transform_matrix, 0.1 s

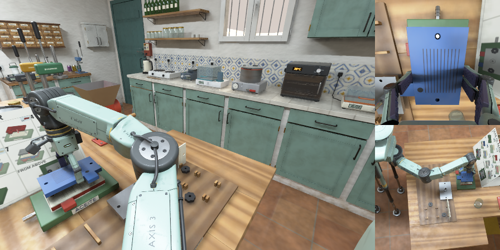R 827 -60 976, -1 0 -100, 99 15 -1, 99. Base. Camera 227 -58 1368, 70 -57 -43, -63 -77 0
matrix: -0.152 0.988 -0.006 0.827 0.988 0.152 0.001 -0.060 0.002 -0.005 -1.000 0.976; gripper: 0.099
base: 0.000 0.000 0.000

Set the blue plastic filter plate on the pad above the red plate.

matrix: -0.152 0.988 -0.005 0.827 0.988 0.152 0.002 -0.060 0.002 -0.005 -1.000 0.971; gripper: 0.090
